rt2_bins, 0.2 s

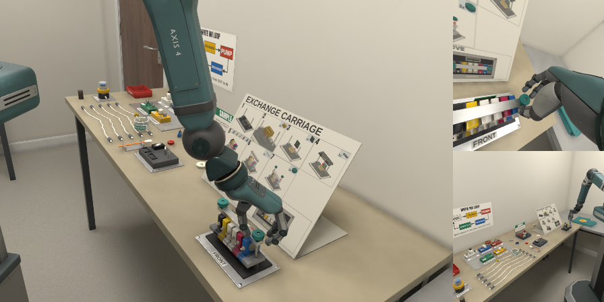R 94 -556 99, 9 -2 -100, -9 -100 1, 30, tips 12 24 123, 26 70 125, 1 69 124. Base. Camera -479 -528 541, 90 8 -42, 12 -99 7

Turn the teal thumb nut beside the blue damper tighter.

0 128 128 128 130 156 165 169 129 130 129 128 128 128 130 127 128 128 128 128
